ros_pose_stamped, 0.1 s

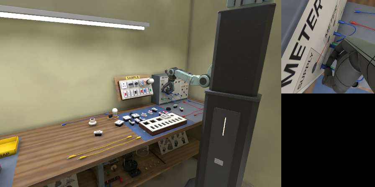R 249 665 143, -35 58 -73, 79 -23 -57, 0, tips 21 41 129, 25 67 132, 8 54 76, -14 52 68. Base. Camera -1071 -144 551, 74 62 -26, 65 -76 0
pose: {position: {x: 0.2487, y: 0.6647, z: 0.1434}, orientation: {x: -0.785, y: -0.499, z: -0.007, w: 0.366}}
gripper: {position: 0.0004}
thumb: {thumb_x: 0.0207, thumb_y: 0.0410, thumb_z: 0.1289}
index: {index_x: 0.0250, index_y: 0.0673, index_z: 0.1323}
middle: {middle_x: 0.0084, middle_y: 0.0537, middle_z: 0.0762}
ring: {ring_x: -0.0135, ring_y: 0.0515, ring_z: 0.0678}
base: {forward: 0.0000, left: 0.0000, turn_left: 0.000}

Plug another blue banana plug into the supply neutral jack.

pose: {position: {x: 0.2473, y: 0.6600, z: 0.1442}, orientation: {x: -0.785, y: -0.499, z: -0.006, w: 0.366}}
gripper: {position: 0.0005}
thumb: {thumb_x: 0.0207, thumb_y: 0.0420, thumb_z: 0.1288}
index: {index_x: 0.0240, index_y: 0.0672, index_z: 0.1323}
middle: {middle_x: 0.0084, middle_y: 0.0537, middle_z: 0.0763}
ring: {ring_x: -0.0135, ring_y: 0.0516, ring_z: 0.0677}
base: {forward: 0.0000, left: 0.0000, turn_left: 0.001}
